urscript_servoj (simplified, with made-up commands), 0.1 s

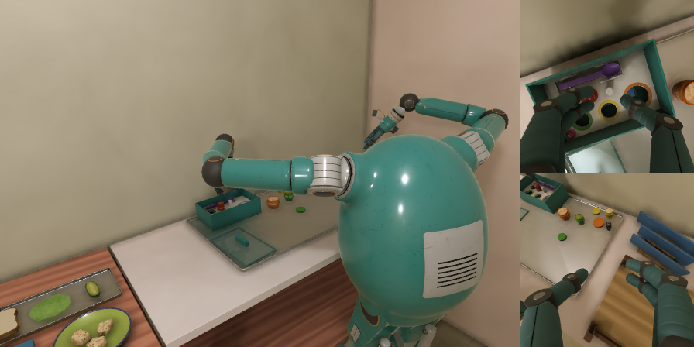R joints 68 82 -41 117 -82 62 -86, 476 -192 256, 41 49 -77, 76 -65 0, 53, tips 0 -36 145, 12 34 147, -12 35 147. L joints 65 76 -52 83 -96 77 -72, 549 428 117, 26 -2 -97, -5 -100 0, 36, tips 0 27 145, 12 -26 146, -12 -26 146. Torso joints 485. Base. Camera -783 638 689, 90 -24 -35, -28 -96 -6
right: servoj([1.1907, 1.4277, -0.7126, 2.0457, -1.4291, 1.0897, -1.5005])
right: rq_move(147)
right: set_thumb([0.000, -0.036, 0.145])
right: set_index([0.012, 0.034, 0.147])
right: set_middle([-0.012, 0.035, 0.147])
left: servoj([1.1327, 1.3304, -0.8993, 1.4519, -1.6717, 1.3500, -1.2503])
left: rq_move(181)
left: set_thumb([0.000, 0.027, 0.145])
left: set_index([0.012, -0.026, 0.146])
left: set_middle([-0.012, -0.026, 0.146])
set_torso([0.485])
set_base([0.000, 0.000, 0.0000])

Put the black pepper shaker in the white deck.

right: set_thumb([0.000, -0.035, 0.145])
right: set_index([0.012, 0.034, 0.146])
right: set_middle([-0.012, 0.034, 0.147])
left: servoj([1.1090, 1.3308, -0.8874, 1.6299, -1.7906, 1.2361, -1.0574])
left: rq_move(176)
left: set_thumb([0.000, 0.029, 0.145])
left: set_index([0.012, -0.028, 0.146])
left: set_middle([-0.012, -0.028, 0.146])
set_base([0.000, 0.000, 0.0001])
